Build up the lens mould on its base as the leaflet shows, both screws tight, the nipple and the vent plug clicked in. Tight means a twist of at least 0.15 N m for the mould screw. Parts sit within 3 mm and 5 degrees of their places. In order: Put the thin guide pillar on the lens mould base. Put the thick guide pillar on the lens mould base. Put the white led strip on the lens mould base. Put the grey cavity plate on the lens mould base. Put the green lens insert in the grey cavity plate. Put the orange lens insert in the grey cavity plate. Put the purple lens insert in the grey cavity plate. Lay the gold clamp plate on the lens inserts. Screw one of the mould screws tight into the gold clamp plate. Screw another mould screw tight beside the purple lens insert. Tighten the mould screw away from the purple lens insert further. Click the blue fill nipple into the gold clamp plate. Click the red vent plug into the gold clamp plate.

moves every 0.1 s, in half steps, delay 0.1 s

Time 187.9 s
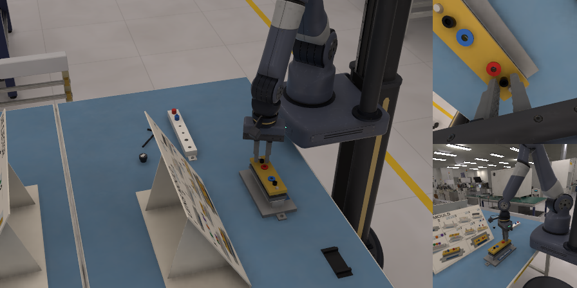C536 R536760592499600500401499490019e555625623

R498500501500392500500
R498500501500392500500
R501498502501392502500
R501498502501392502500
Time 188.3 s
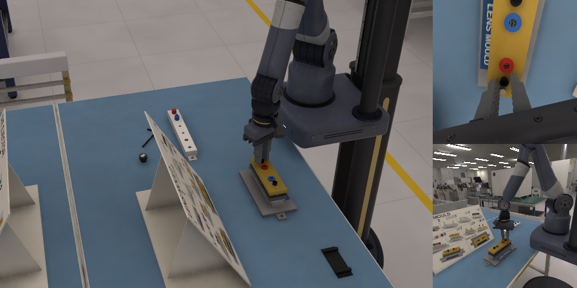C536 R536760592499600500439499421019e555625623

R501500502502392499500
R499500503502392499500
R499500503500392500500
R499498503500392500500
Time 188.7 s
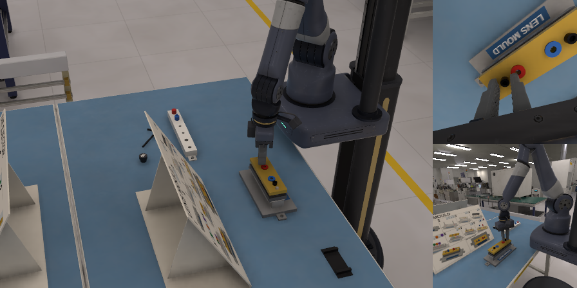C536 R536760592499600500516500401019e554626623

R500498500500392500500
R500498500501392502500
R499500503501392502500
R499500503502390499500
